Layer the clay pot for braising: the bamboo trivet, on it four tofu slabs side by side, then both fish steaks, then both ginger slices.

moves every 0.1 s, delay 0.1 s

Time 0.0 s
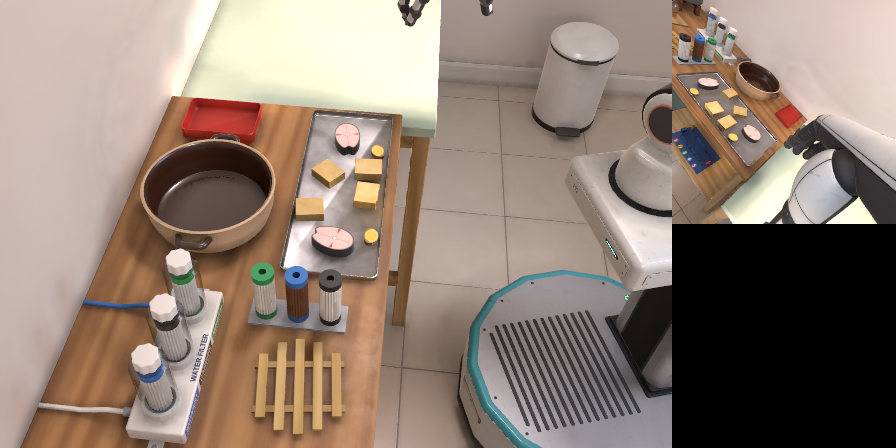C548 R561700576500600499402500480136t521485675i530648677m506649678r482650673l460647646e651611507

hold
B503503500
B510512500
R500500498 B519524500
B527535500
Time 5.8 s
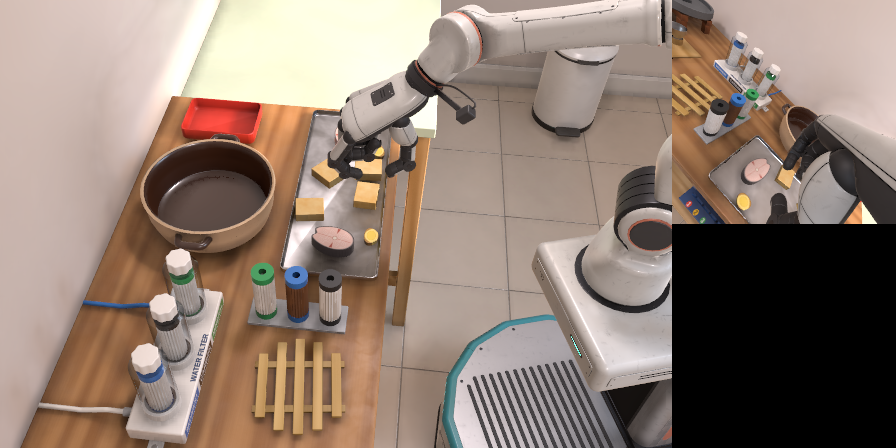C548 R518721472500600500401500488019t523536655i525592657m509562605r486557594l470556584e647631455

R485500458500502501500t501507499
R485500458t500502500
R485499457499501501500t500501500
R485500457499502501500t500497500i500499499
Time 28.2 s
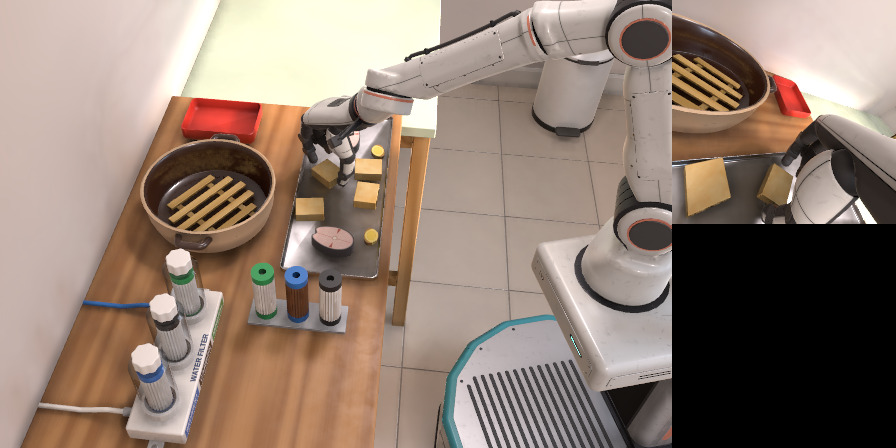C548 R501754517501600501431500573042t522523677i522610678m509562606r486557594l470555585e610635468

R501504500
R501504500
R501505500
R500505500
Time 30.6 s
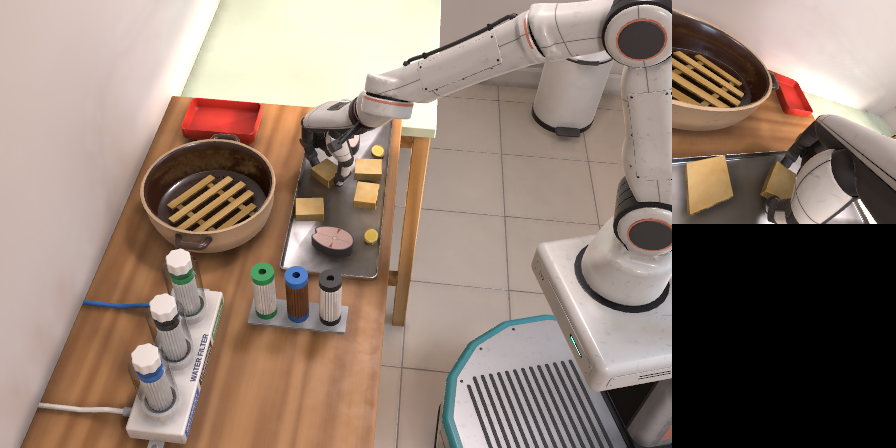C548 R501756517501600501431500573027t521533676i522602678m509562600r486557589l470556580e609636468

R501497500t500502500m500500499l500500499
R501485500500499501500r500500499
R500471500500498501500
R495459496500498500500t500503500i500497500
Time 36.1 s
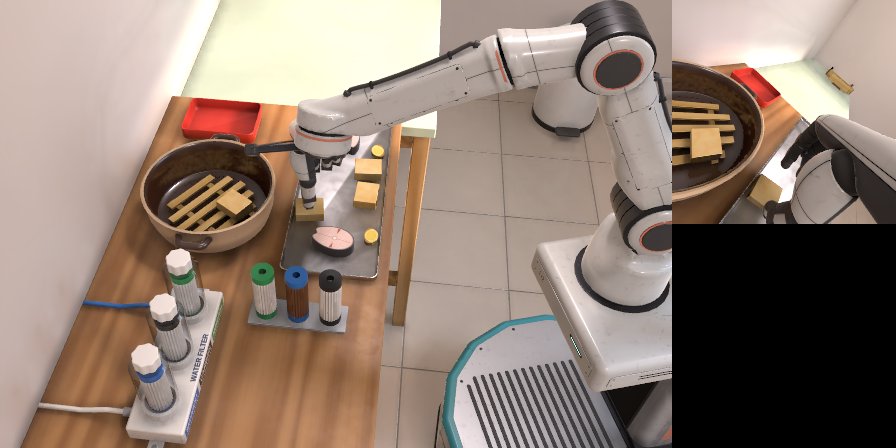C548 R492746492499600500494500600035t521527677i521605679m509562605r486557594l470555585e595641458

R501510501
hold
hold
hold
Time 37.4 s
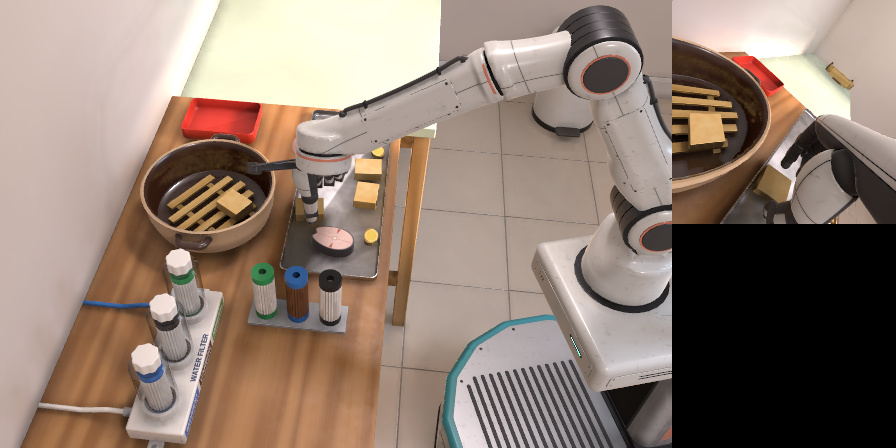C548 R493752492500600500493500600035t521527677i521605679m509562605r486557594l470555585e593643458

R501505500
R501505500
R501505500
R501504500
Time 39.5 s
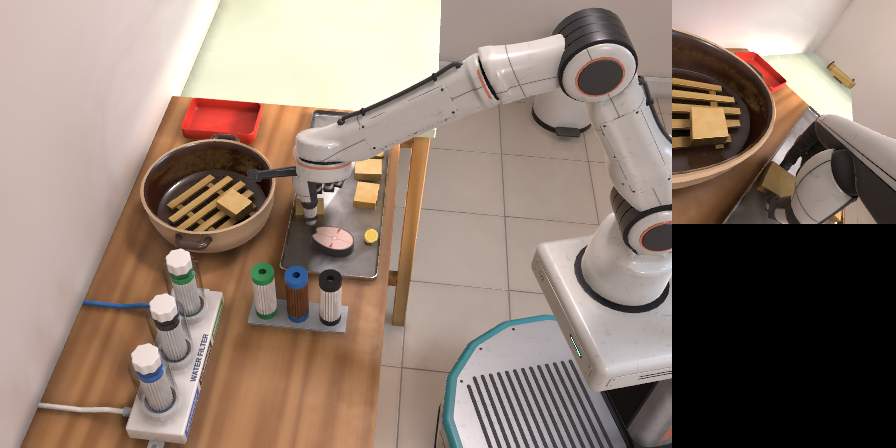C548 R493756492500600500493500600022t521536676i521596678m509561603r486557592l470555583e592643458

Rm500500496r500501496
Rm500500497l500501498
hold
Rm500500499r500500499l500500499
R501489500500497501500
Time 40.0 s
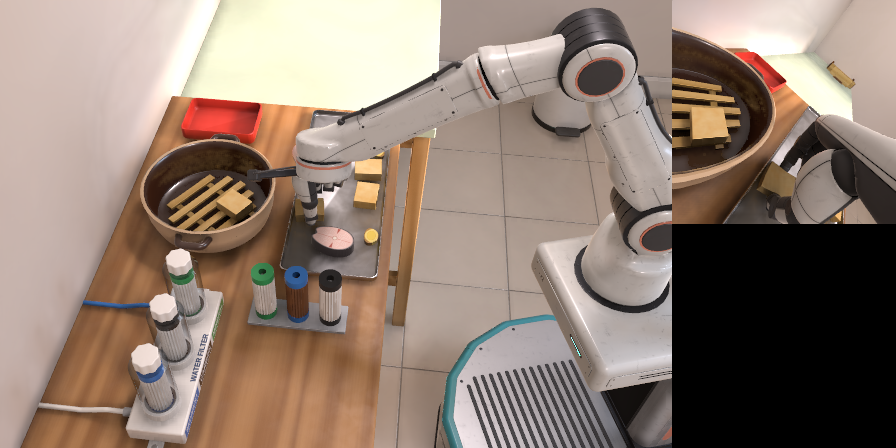C548 R493756492500600500493500600021t521536676i521595678m509562599r486558588l470557580e592643458

R501474500500492500500r500500499
R500461500500487500500
R496455499500484500500
R489457498500483500500
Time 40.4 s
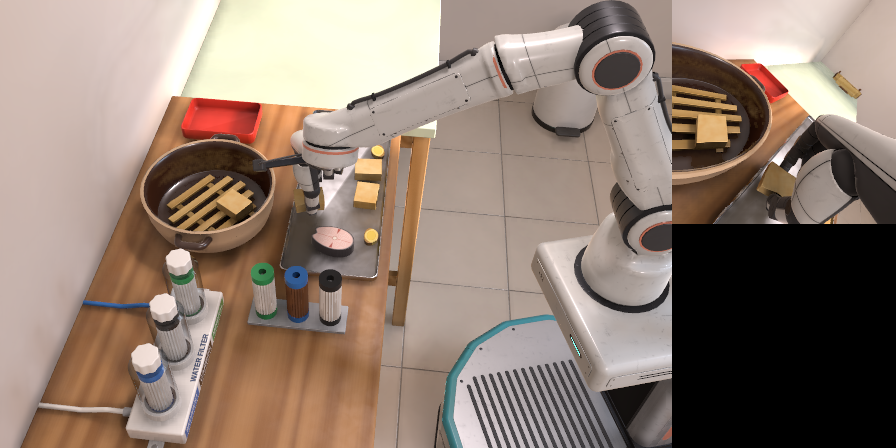C548 R492743492500600500479500598020t521536676i521595678m509562599r486558587l469557579e601638459

R482462496500483500500m500500499
R474469494500482500500
R467477492500482500500
R463486491500482501500
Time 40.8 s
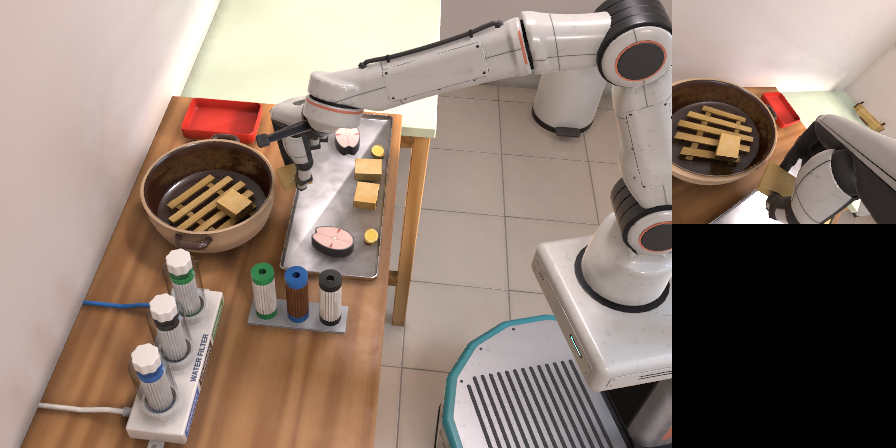C548 R483728489501600500453500588020t521536676i521595678m509562598r486558587l469557579e601638459

R461492491500482501500
R459497491499482501500
R458500491499482501500
R457504490499482502500
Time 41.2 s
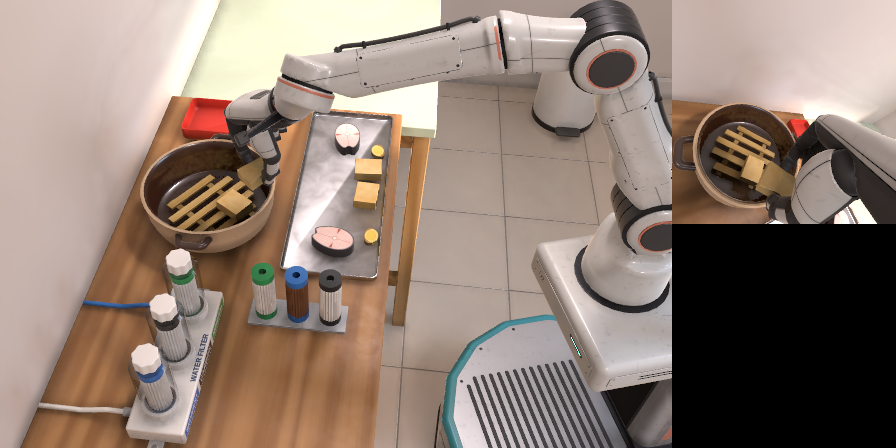C548 R465726485502600500431501572020t521536676i521595678m509562598r486558587l469557579e591644460

R457508490500483502500
R466514492500488502500
R481519495499494502500
R492515498499497502500
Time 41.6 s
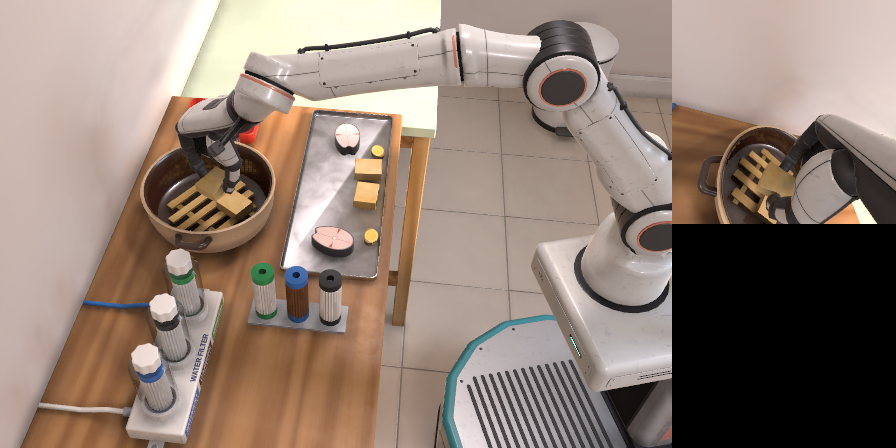C548 R448730481502600501417501556020t521536676i521595678m509562598r486558587l469557579e580652461

hold
hold
hold
R501513499500501501500
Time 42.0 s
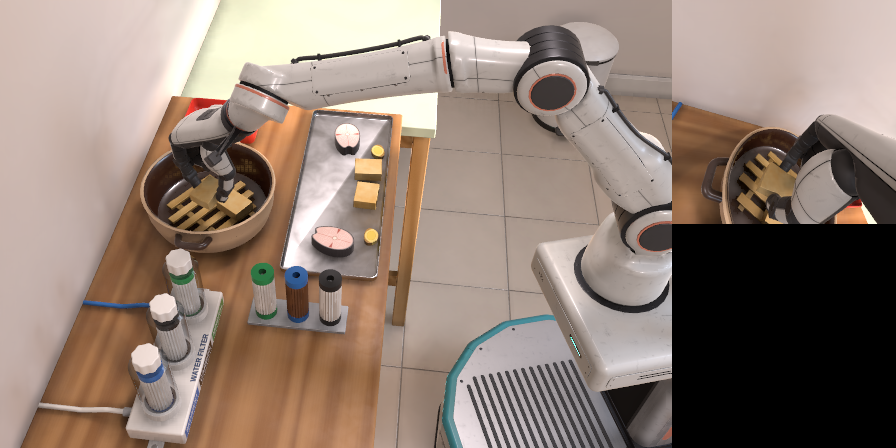C548 R447733481501600500416500554020t521536676i521595678m509562598r486558587l469557579e580652462

R500526499
R500534499
R501534499500500501500
R502528499
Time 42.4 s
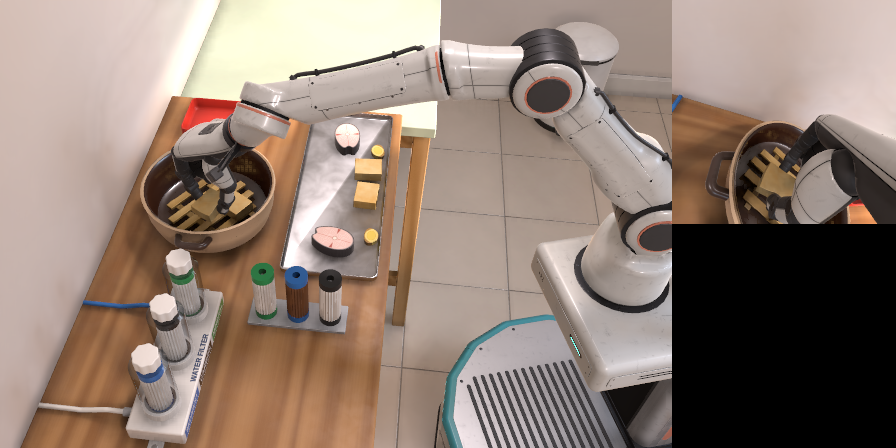C548 R447745481500600500416500555020t521536676i521595678m509562598r486558587l469557579e577654462

R501519500
R501510500t501500500i500501500m500500502r500500501l501500501
Rt500497500i500505500m499500503r500500503l500500502
Rt500495500i500507500m499500503r500501504l501498504
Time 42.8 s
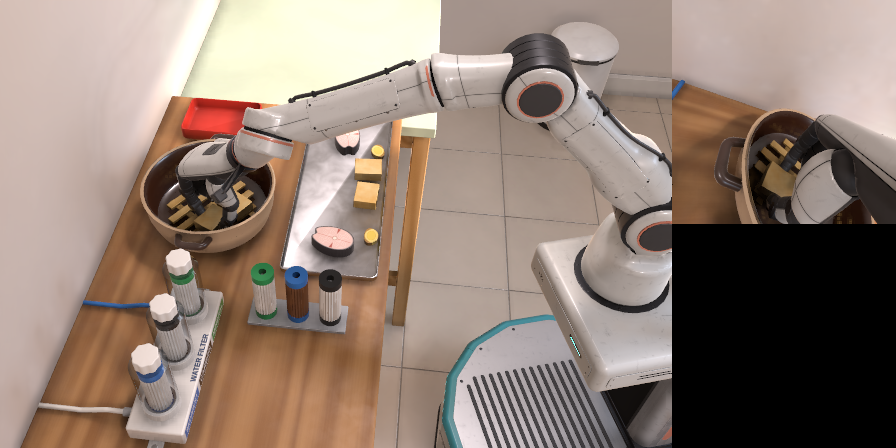C548 R447752481499600500416499555022t521536676i521596678m509562599r486558588l470556580e576655462

Rt500495500i500506500m500500503r500500503
Rm500500503r500500503l500500503
Rm500500503r500499502
Rm500500503r500499502
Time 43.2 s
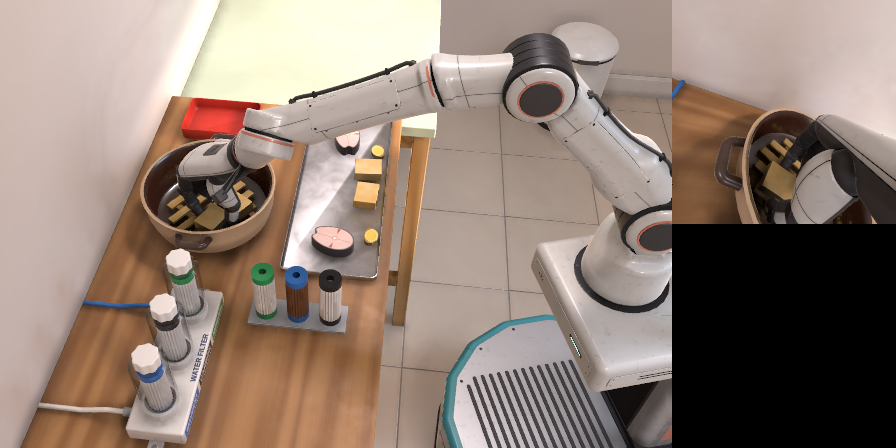C548 R447752481499600500416499555030t521531676i522603678m509561604r486558593l469556585e576655462

Rl501500500
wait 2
R501484500500498499500t500498500i500502500
R504468501499497499500
R514458505499496499500
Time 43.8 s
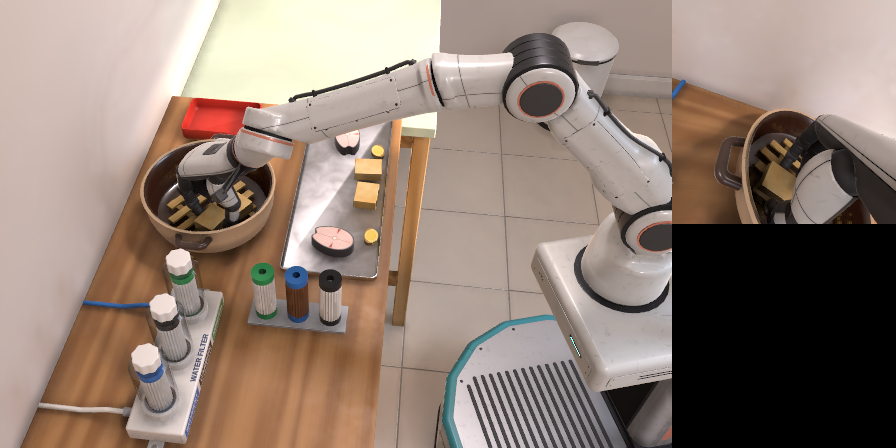C548 R447748481500600500415500553032t521530676i522604678m509561606r486557594l470556585e578654462

R527460509499494498500
R539470512499493498500
R548482514499493497500
R552492515499492497500
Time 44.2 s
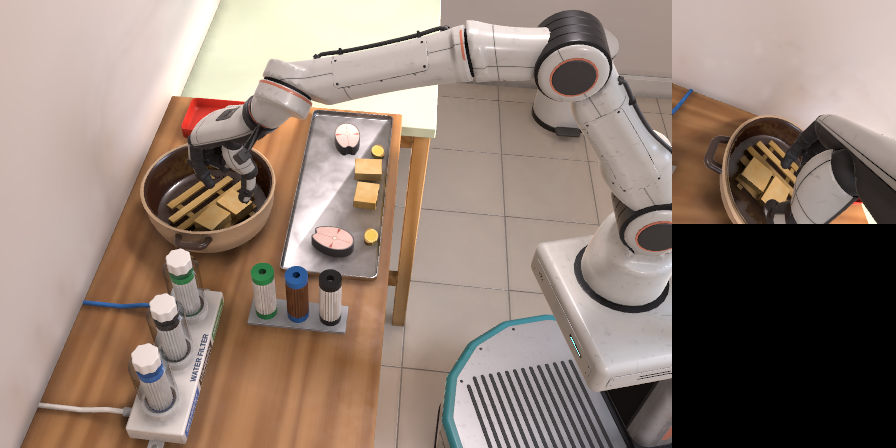C548 R460733485502600499411502545033t521529676i522605678m509561606r486557594l470556585e593643464

R555498515499492497500
R556500516499492496500
R553500516499492496500
R554500516498493496500
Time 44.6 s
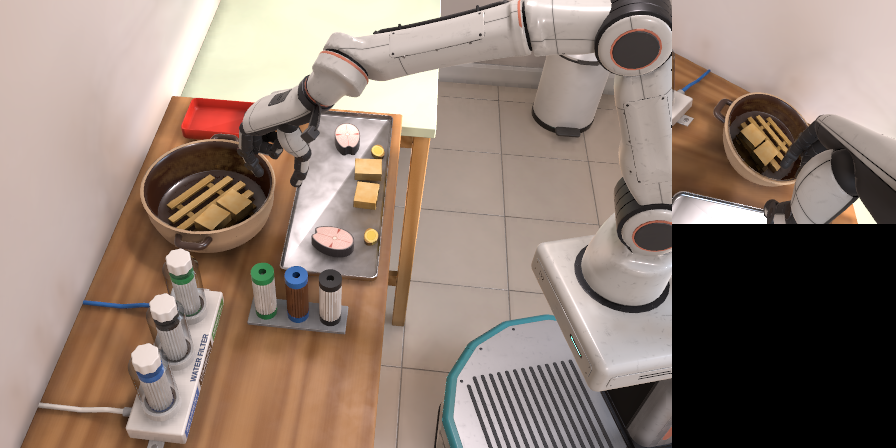C548 R483732491505600499406505534033t521529676i522605678m509561606r486557594l470556585e612635464

R554501515498493496500
R553503515499493496500
R552507516499493496500
R547517514499493497500
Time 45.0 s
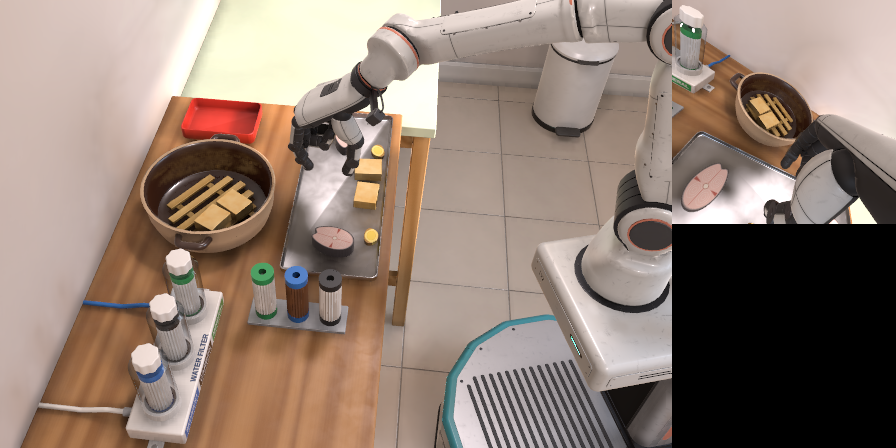C548 R506733498509600498403509523033t521529676i522605678m509561606r486557594l470556585e627631462

R540527511499494497500
R524531507
R509528503500499498500
R502518500500499498500
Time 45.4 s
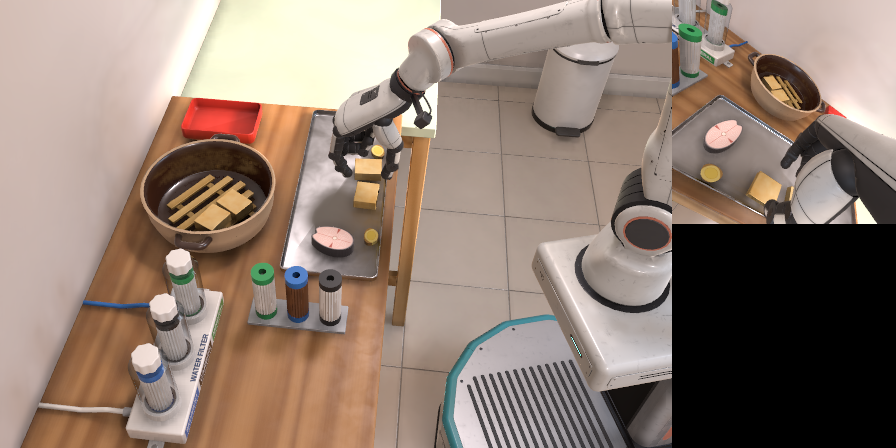C548 R520744502511599497402511517033t521529676i522605678m509561606r486557594l470556585e629631462

hold
hold
R501499500
hold
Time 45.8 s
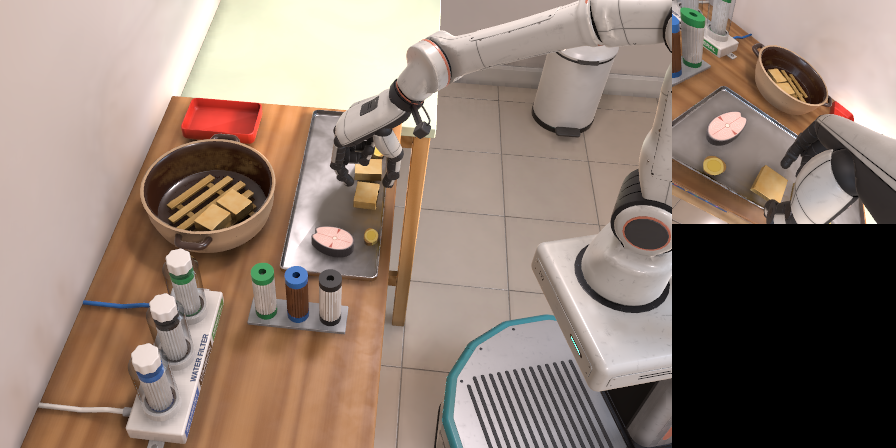C548 R521747502512599498402513516033t521529676i522605678m509561606r486557594l470556585e628631463

R500502500
R499504500
R499504500
R499504500
R499504500
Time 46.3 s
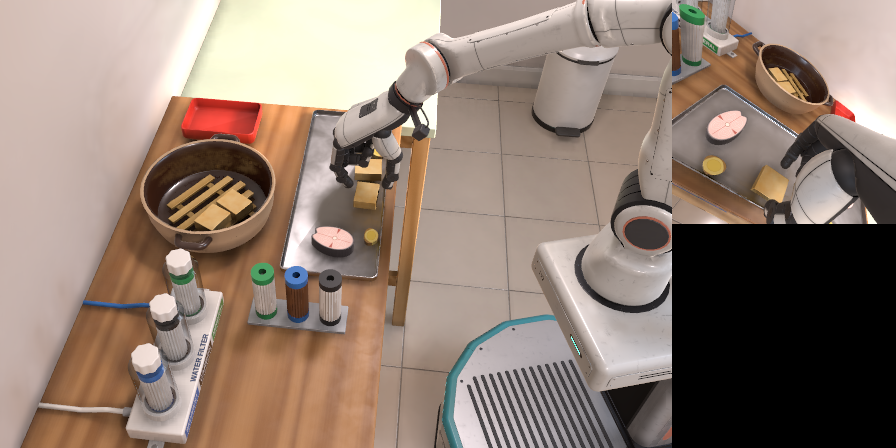C548 R520749502513599498402513516033t521529676i522605678m509561606r486557594l470556585e627631463

R500505499501500501500
R500504499
R501504500
R500505500
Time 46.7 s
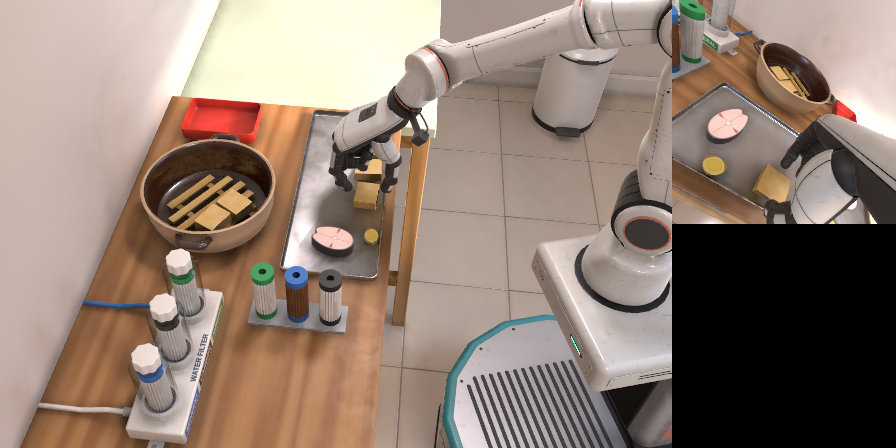C548 R520751502512599498402512516033t521529676i522605678m509561606r486557594l470556585e626631464

R501505500
R500504500
R500504500
R500505500
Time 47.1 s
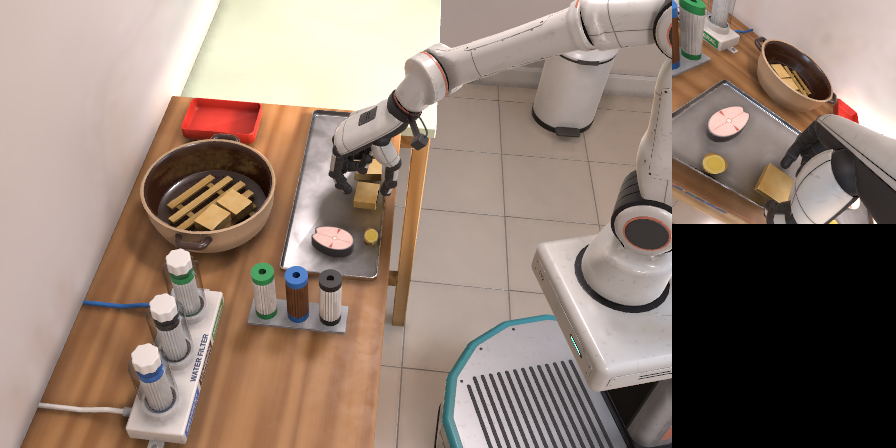C548 R520753502512599498402512516033t521529676i522605678m509561606r486557594l470556585e625632464

R501505500
R501504500
R501499500
hold
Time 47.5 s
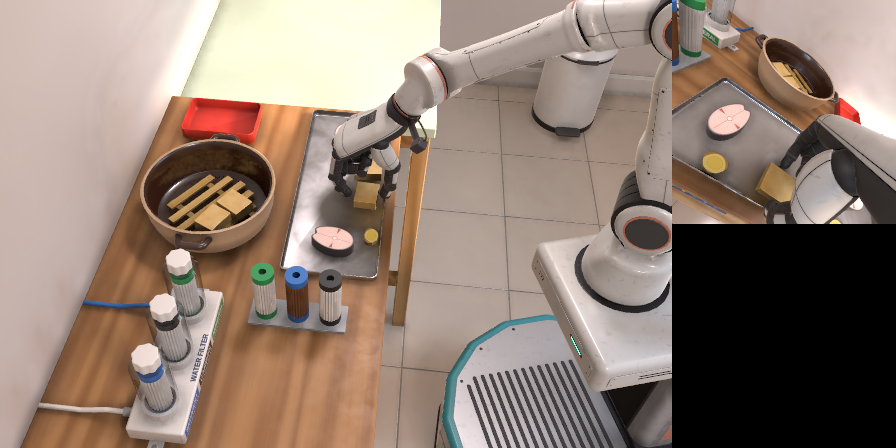C548 R519755502511599498402512516033t521529676i522604678m509561606r486557594l470556585e624632465

hold
hold
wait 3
R499499500
R497499500
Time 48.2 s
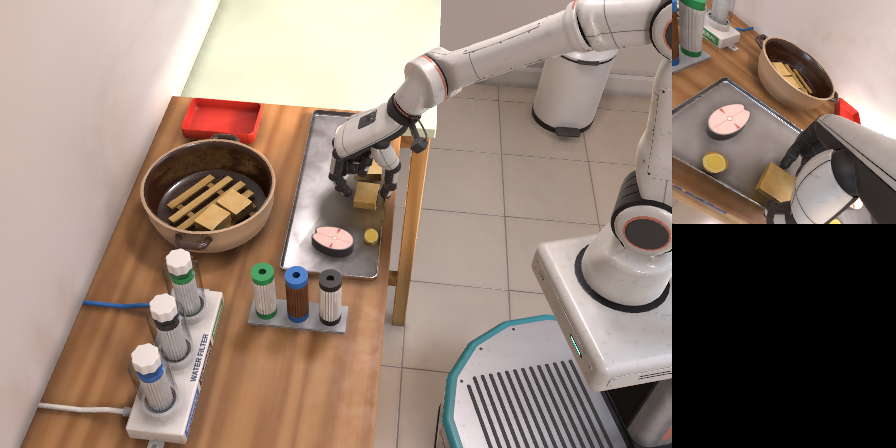C548 R519754502512599498402512516033t521529676i522605678m509561606r486557594l470556585e624632465

R494499500
R491499501
R490499501
R490500501
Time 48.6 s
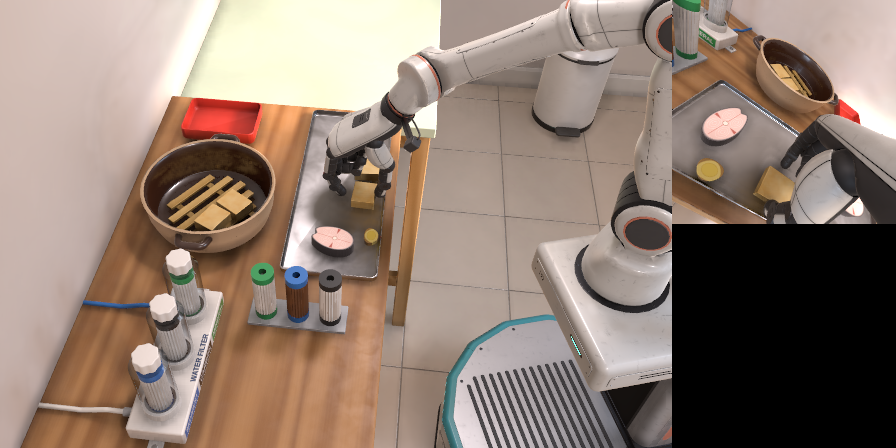C548 R516754502512599498402512516034t521528676i522605678m509561606r486557594l470556585e621632466

R490499501
R492500501
R498500500500499503500
R505501499500499505500
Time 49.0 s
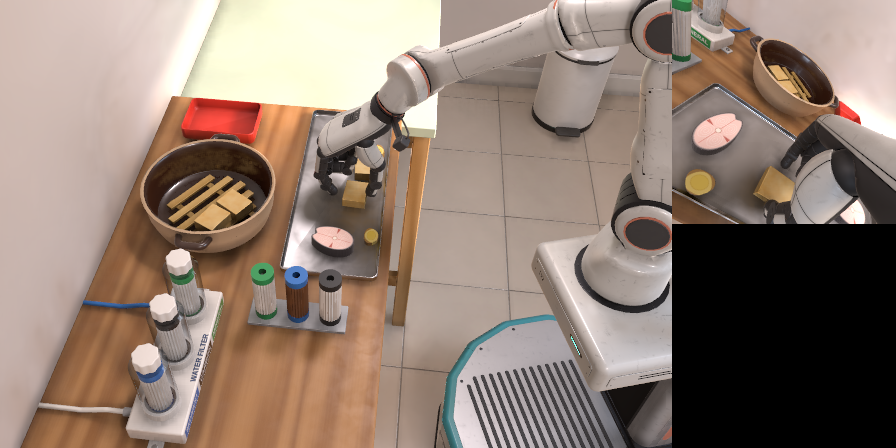C548 R512755503511599498402511515034t521528676i522605678m509561606r486557594l470556585e619633467

R507501499501500508500t500500501
R505502499502501509500t500502500i499498500
R503502500501501506500t500505500i499496500
R501501500500500502500t500505500i500496500
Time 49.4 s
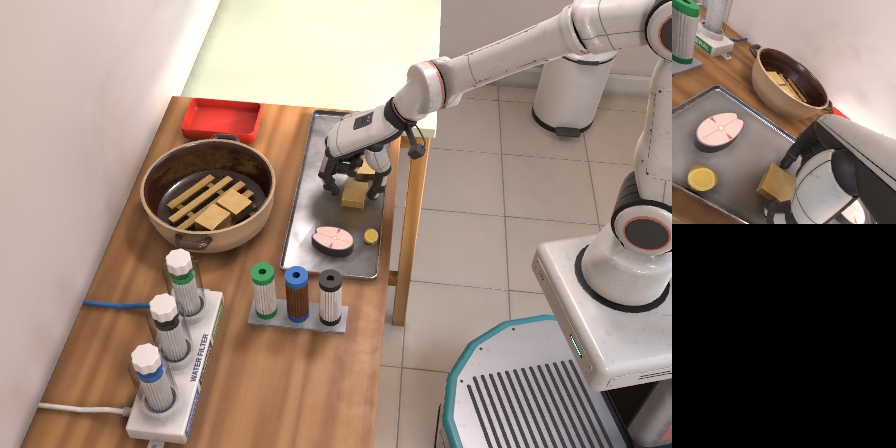C548 R514755502500600500401500516031t521530676i521603678m509561606r486557594l470556585e623632465

Rt500504500i500495500
Rt500504500i500495500
Rt500504500i500495500
Rt500502500i500498500m500500499r500500499l500500499
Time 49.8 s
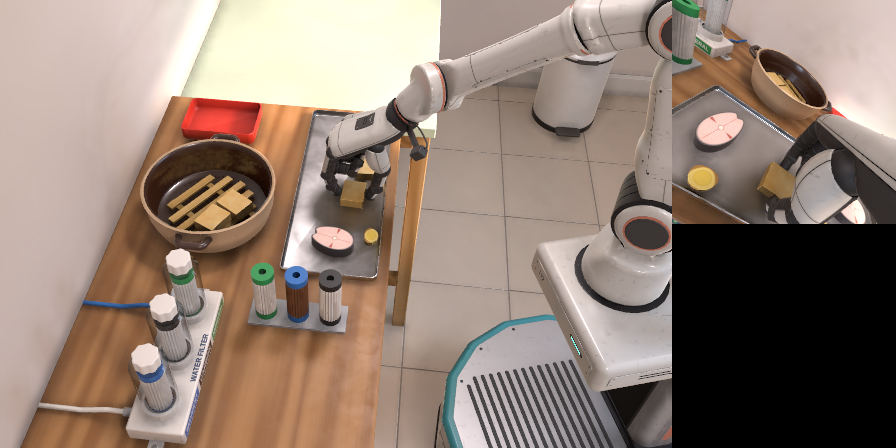C548 R514756502500600500401500516023t521535677i521598678m509561605r486557594l470556585e623632465

Rt500503499i500497499m500500496r500501497l500500497
Rt500503499i500497499r500500496
Rm500500496r500500496l500501497
Rm500501497r499501497l500501497
hold
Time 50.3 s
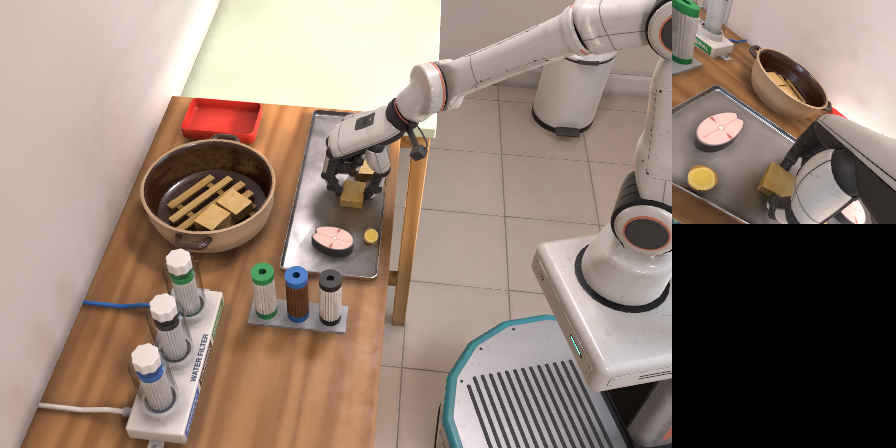C548 R514756502500600500401500516021t521536676i522596677m509562601r486557589l470556581e623632465

Rm500500498r500501498
R501497500
R501486500500502500500
R499473500500504500500
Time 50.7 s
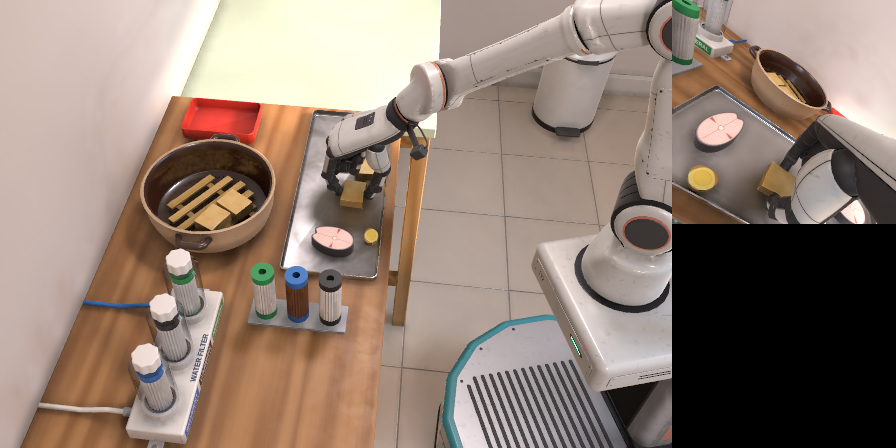C548 R514754502500600500401500517021t521537676i521596677m509562598r486558587l469557579e625632464

R492462500500506500500
R484458500500508500500
R473462501500509500500
R463471501500509500500
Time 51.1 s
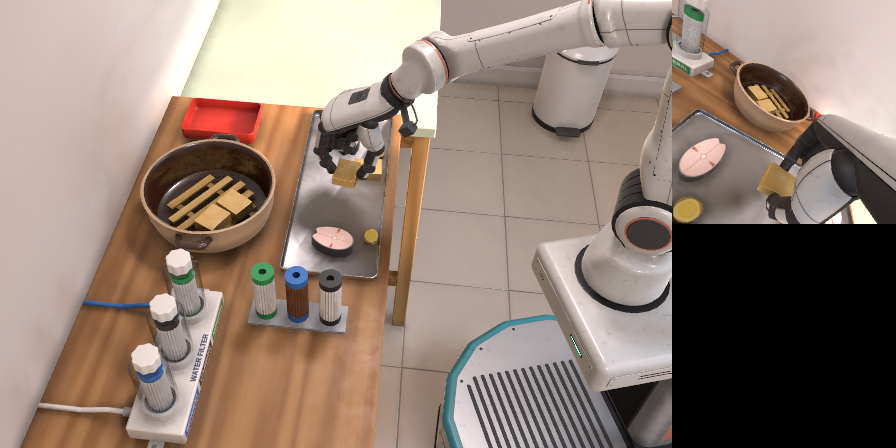C548 R507737503500600500404500528021t521537676i521596677m509562598r486558587l469557579e628631462

R455480500500510500500
R452487500501510500500
R451493500501510500500
R452496500500510501500
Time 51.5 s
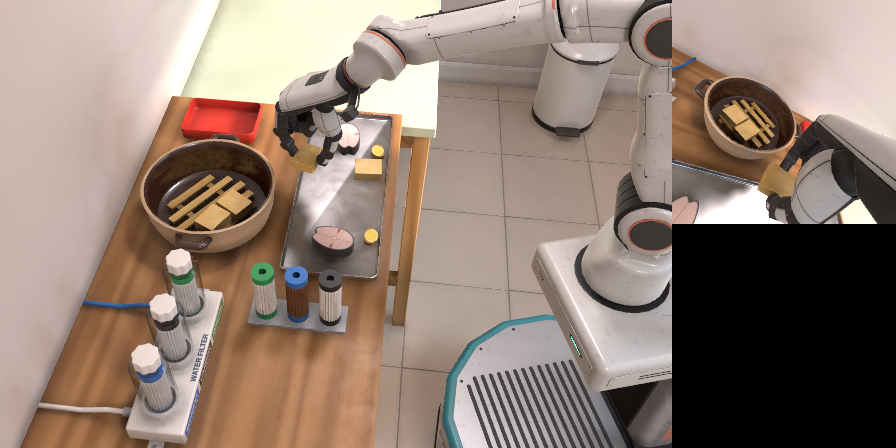C548 R486731503501600500409501542021t521537676i521596677m509562598r486558587l469557579e612634466

R450498500500510502500
R451499501501510502500
R451500501501510501500
R452500500501509501500
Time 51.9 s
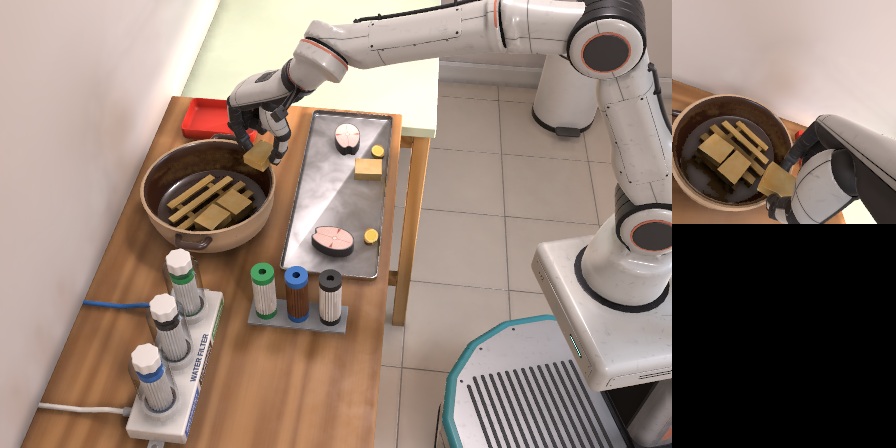C548 R464731503501600500417501556021t521537676i521596677m509562598r486558587l469557579e593643468

R454501500501508501500
R456502500500507502500
R466505501500504502500
R477507500
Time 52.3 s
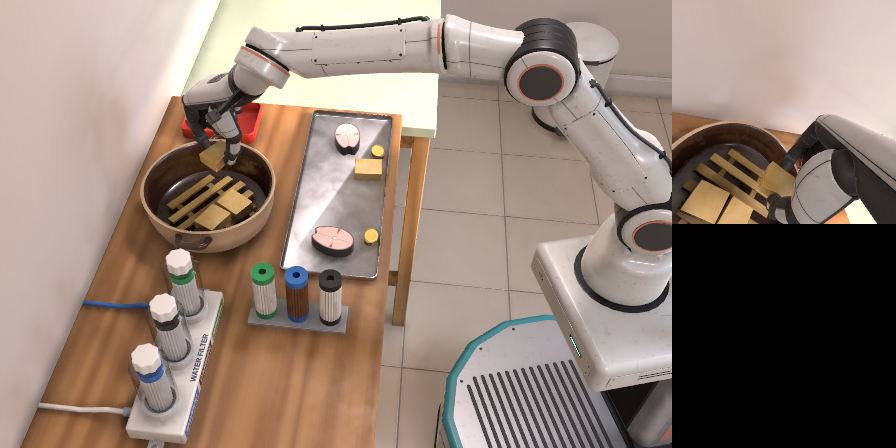C548 R445732503501600499423501564021t521537676i521596677m509562598r486558587l469557579e576657469

R489504500501500501500
hold
R501498500
hold
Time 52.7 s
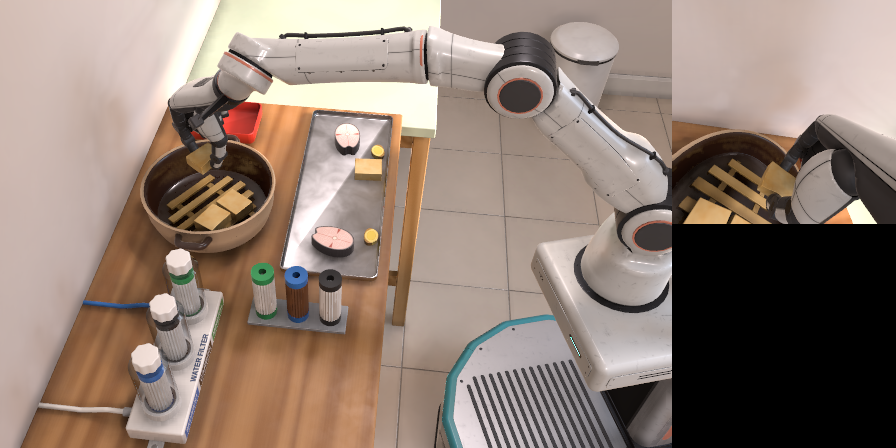C548 R442733504501600500423500564021t521537676i521596677m509562598r486558587l469557579e573660469

R501501500500500501500
R501512499
R501524499
R501533499
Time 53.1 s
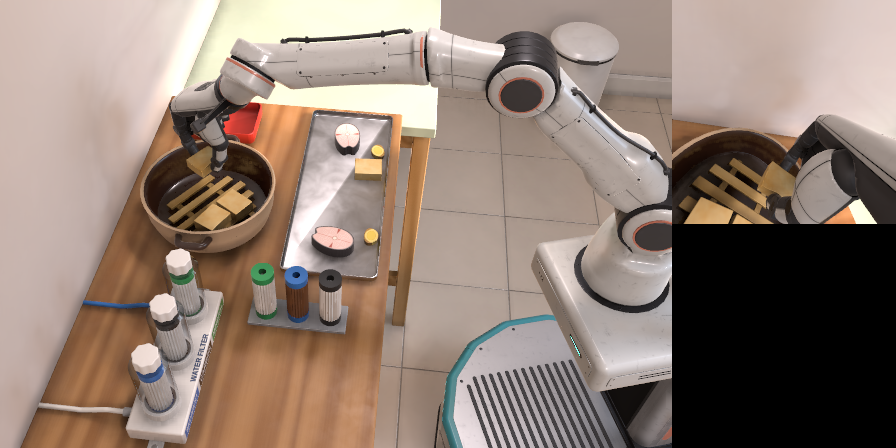C548 R442739503500600500423500564021t521537676i521596677m509562598r486558587l469557579e572660469

R501533500
R502528500500500501500
R501519500l501500500
R501509500t500500501i500500501m500500502r500500502l501500501
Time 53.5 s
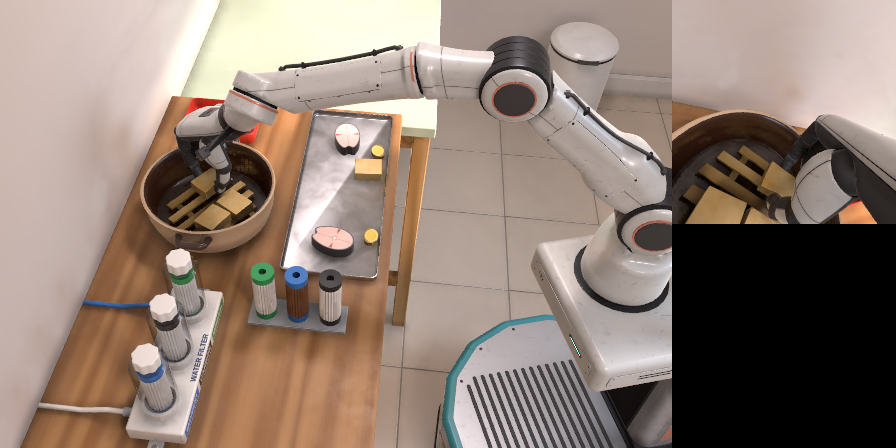C548 R442752503499600500423499564021t521537676i521596677m509562598r486558587l469557579e571662470

Rt500496500i500504500m500500503r500500503l500500502
Rt500494500i500505500l500500502
Ri500505500m499500503r499500503l500500502
Rt500496500i500503500m499500503r499500503l500500502
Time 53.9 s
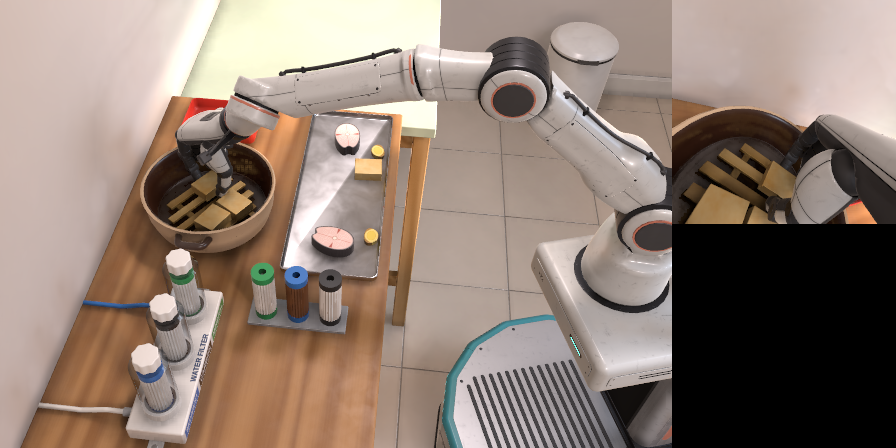C548 R442752504499600500423499564028t521532676i521602678m509562601r486558590l469557581e571662470

Rt500497501i500501500m500500503l500500502
Rm500500503r500499502
Rt501497501l501499501
Rl501499501
hold
R501498499t500495500i500502500
R502486499500503500500t500494500
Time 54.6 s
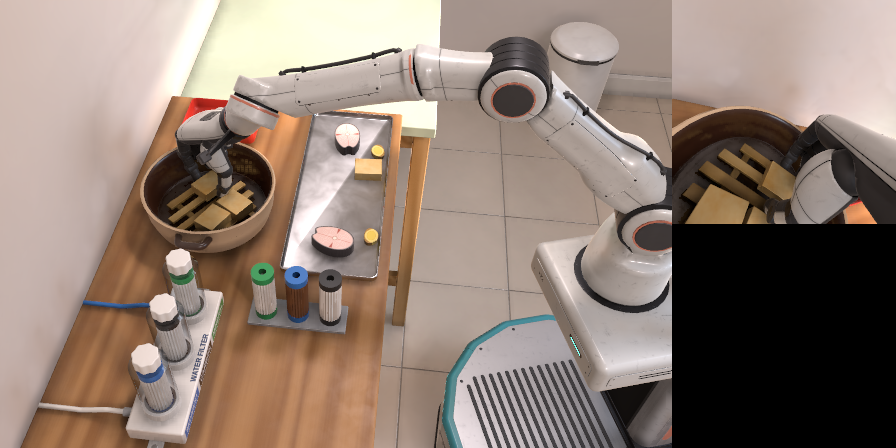C548 R442752504499600500423499564031t522530677i522603678m509561605r486557594l469556584e571662470

R504472500500506500500
R514462503500509500500t500499500
R526464506500511500500t500502500
R537471508500512500500
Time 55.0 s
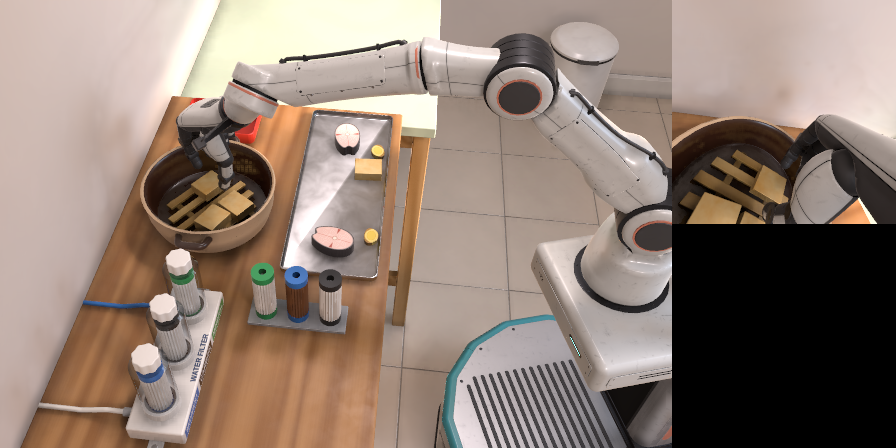C548 R446741504499600500431499572037t521525677i522605678m509562606r486557594l470555584e576656468

R545480510500513499500t500502500
R549488511500514499500
R551493511500515499500
R551496511500515498500
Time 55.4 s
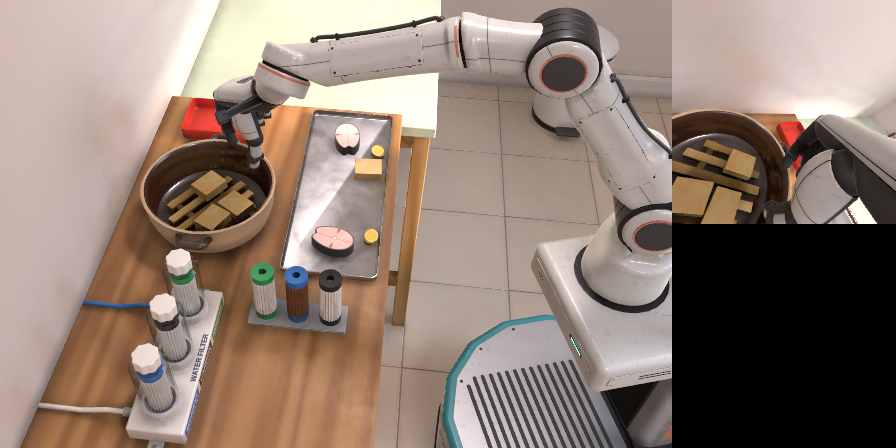C548 R466733509498600500447499585035t521527677i522605678m509562606r486557594l470555584e590645466

R550499511500515498500
R550500511500515498500
R551501511500515498500
R551501511500515498500
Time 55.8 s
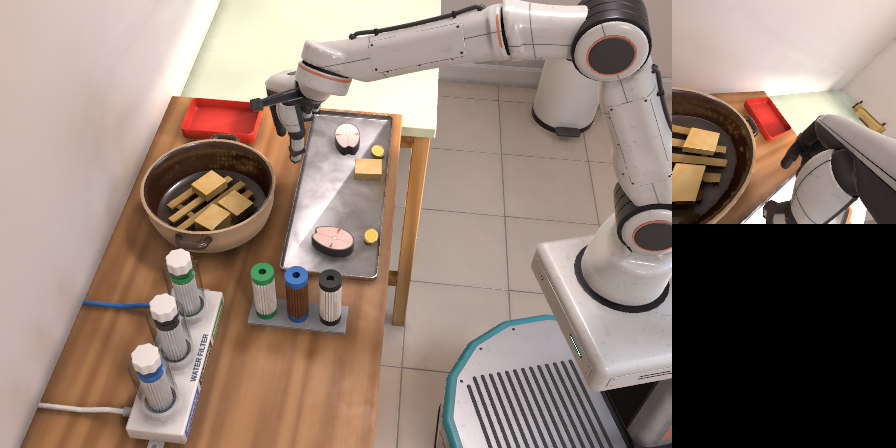C548 R487732513498600500468499595034t521527677i522605678m509562606r486557594l470555584e603638465

R551504511500514498500
R550507511500513498500
R549512511499513499500
R543520510500512499500
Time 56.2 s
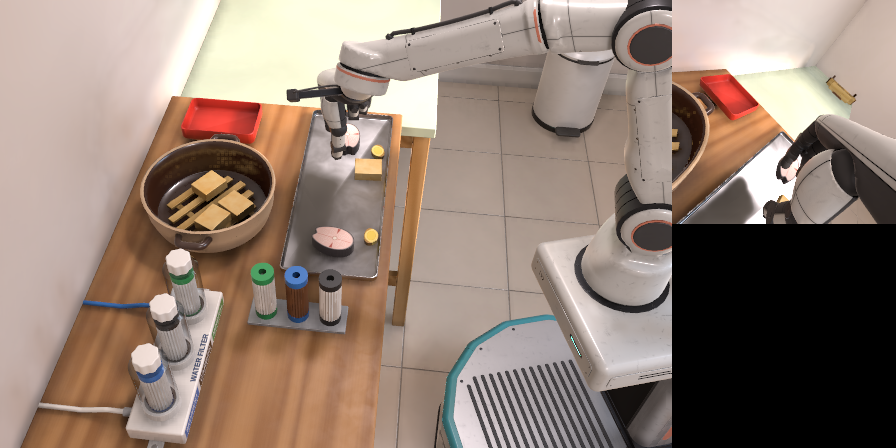C548 R509735518498600500488500599034t521527677i522605678m509562606r486557594l470555584e615634464

R533528507500510498500
R520530504500507498500
R507526502
R502515500
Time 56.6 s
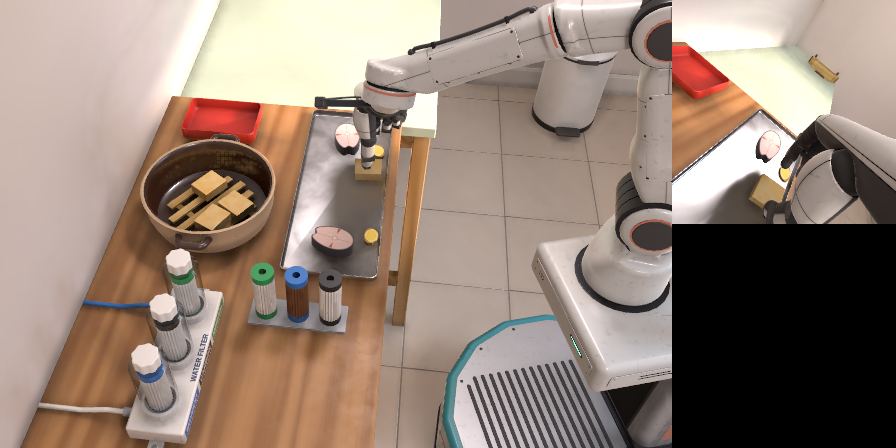C548 R521746521499600500501500600034t521527677i522605678m509562606r486557594l470555584e614634464

hold
hold
hold
hold
R501502499
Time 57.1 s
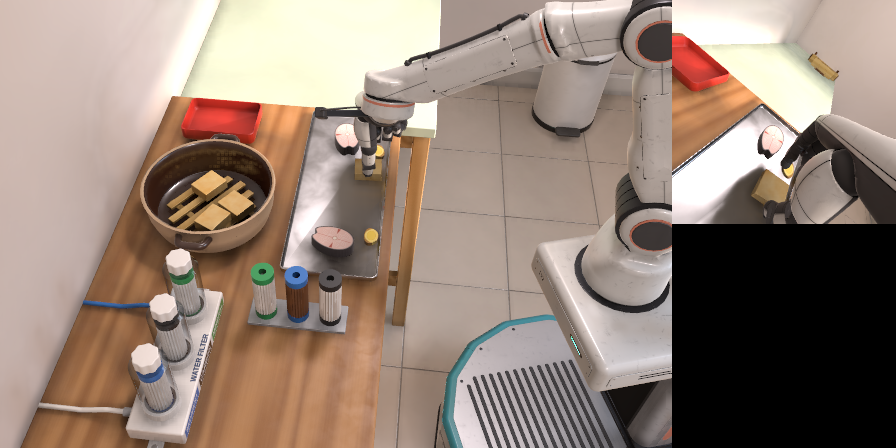C548 R521748521500600500501500600034t521527677i522605678m509562606r486557594l470555584e614634464

R502504499500501500500
R502504499
R502504499
R502504500
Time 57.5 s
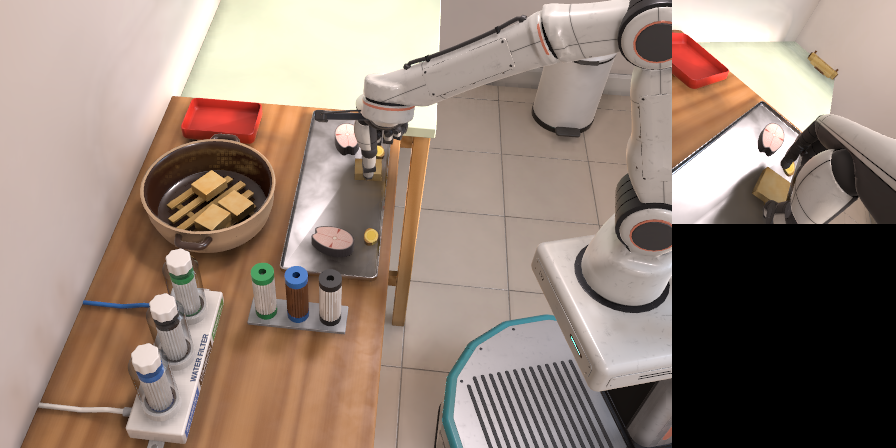C548 R522750520500600500502500600034t521527677i522605678m509562606r486557594l470555584e613634465

R502504500
R501504500
R501505500
R501505500
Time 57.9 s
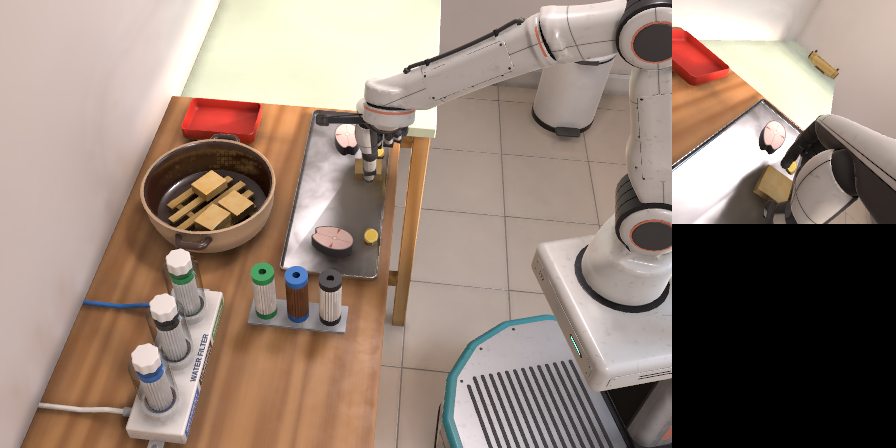C548 R522753521500600500502500600034t521527677i522605678m509562606r486557594l470555584e612635465

R501504500
R501504499
R501505499
R500505500
